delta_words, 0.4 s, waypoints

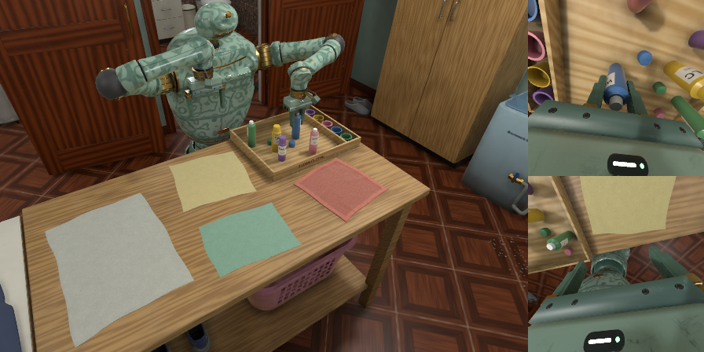R -201 585 1070, 0 100 0, -85 0 -53, 110. L 137 713 1193, 1 100 -1, -84 0 -54, 34. Base. Camera 795, 0 64 77, 100 0 0

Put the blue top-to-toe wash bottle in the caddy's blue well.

R right 0 L right 7 up 43 away 1 tipaway 1 close 4 B500500500
